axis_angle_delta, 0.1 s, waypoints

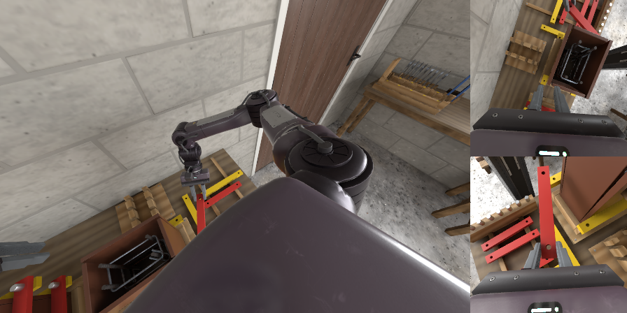R 387 -165 167, -42 36 -83, 65 76 0, 30. L 460 191 409, 0 -26 -97, -100 -1 0, 21. Base. Camera 104 -58 812, 38 -46 -80, -77 -64 0

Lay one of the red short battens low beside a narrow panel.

right position: 1.1 4.9 -0.6; rotation: 0.00 0.01 1.00 10.7; gripper: 0.0
left position: 0.0 0.0 0.0; rotation: -0.04 -0.15 -0.99 0.7
base: 0.0 0.0 0.0
